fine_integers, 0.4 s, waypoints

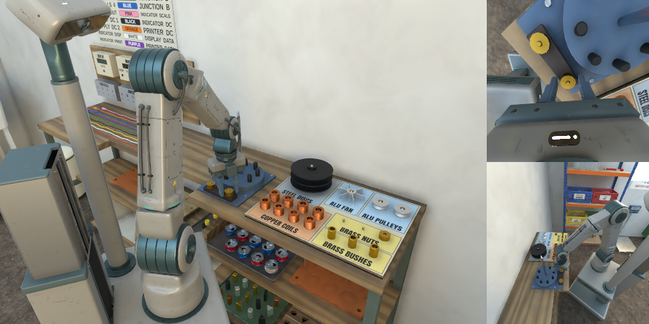R 279 290 39, 0 0 -100, 99 13 0, 40. Base. Camera 78 -622 668, 23 84 -49, 96 -29 -4
27891,29018,3865,-20681,-23631,31,4022,0,0,0

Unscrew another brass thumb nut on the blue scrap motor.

27906,29044,3891,-26387,-17025,13,1622,17,2,2
